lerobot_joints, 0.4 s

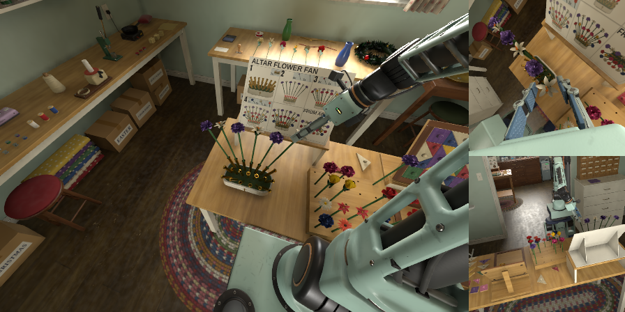R joints 10 8 1 118 31 60 -84, 423 67 360, 4 45 -89, 86 -47 -20, 51. Torso joints 443. Base. Camera -12 158 787, 54 18 -82, 32 -95 0
{"j1.pos": 9.9, "j2.pos": 8.1, "j3.pos": 1.4, "j4.pos": 118.0, "j5.pos": 30.9, "j6.pos": 59.8, "j7.pos": -84.5, "grip.pos": 37, "t1.pos": 442.8, "forward.pos": 0.0, "left.pos": 0.0, "turn_left.pos": 0.0}

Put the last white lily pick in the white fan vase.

{"j1.pos": 9.3, "j2.pos": 10.5, "j3.pos": 2.3, "j4.pos": 121.1, "j5.pos": 32.9, "j6.pos": 54.4, "j7.pos": -86.6, "grip.pos": 32, "t1.pos": 442.8, "forward.pos": -0.1, "left.pos": 0.0, "turn_left.pos": 0.0}
